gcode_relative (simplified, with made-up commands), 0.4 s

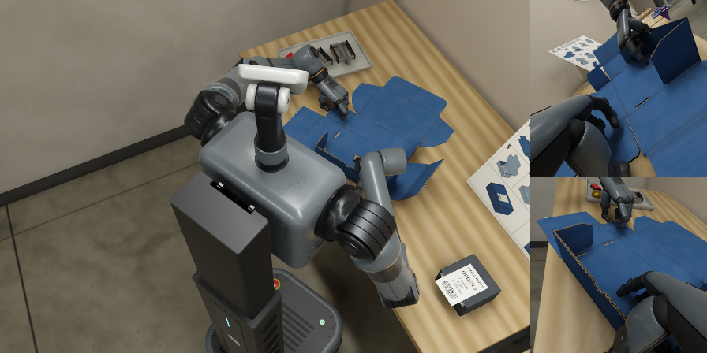R 420 -23 828, -36 16 -92, 86 44 -26, 75, tips 16 -18 119, 29 104 124, 6 44 75, -13 40 67. L 604 201 806, -1 -21 -98, -2 98 -21, 30, tips 17 -15 108, 27 -78 109, 6 -44 75, -13 -40 67. Base. Camera -396 -409 2219, 39 38 -84, 65 -76 -5

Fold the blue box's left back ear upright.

T1 G91 G1 X0.0 Y0.0 Z0.0 A0.0 B0.0 C0.0 S60.1
T1 M100 (thumb) 0.3 0.2 0.3
T2 G91 G1 X-0.1 Y-3.9 Z0.1 A0.0 B-0.1 C-0.3 S29.7
